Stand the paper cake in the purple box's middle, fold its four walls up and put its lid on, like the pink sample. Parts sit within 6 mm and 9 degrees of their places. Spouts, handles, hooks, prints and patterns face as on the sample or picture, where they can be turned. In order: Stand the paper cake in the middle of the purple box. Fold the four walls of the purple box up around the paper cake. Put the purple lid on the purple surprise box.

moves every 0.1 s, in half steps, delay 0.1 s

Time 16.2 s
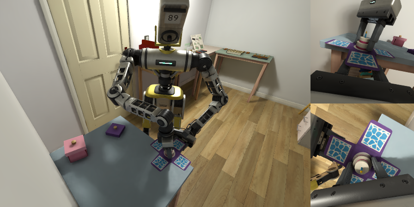C533 R526645366515599499499500400051e458590409 L533650376433500426426500567049e619622462

R500502500500480525500
R499506499499488516500
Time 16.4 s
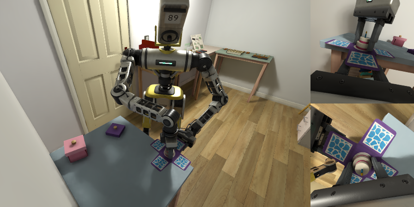C533 R526645366503600500509500400051e465587407 L534650376433500426426500567049e619622462

R499512499
R500510500499498501500
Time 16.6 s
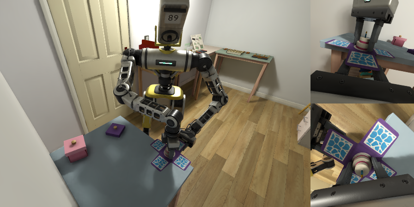C533 R526646366500600500511500401051e466586407 L534650376433500426426500567049e619622462

hold
hold
